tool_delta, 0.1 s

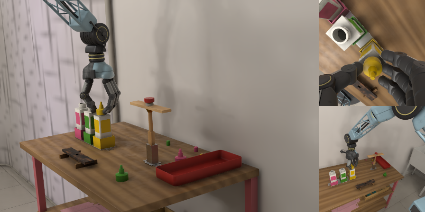R -241 357 1721, 1 100 0, 98 -1 -19, 36, tips 0 -29 175, 30 26 177, 0 30 178, -30 26 177. Camera 516, -1 21 98, 100 5 0

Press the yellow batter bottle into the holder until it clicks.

R501499499500500501484t500511497i500496500m500491498r500496500
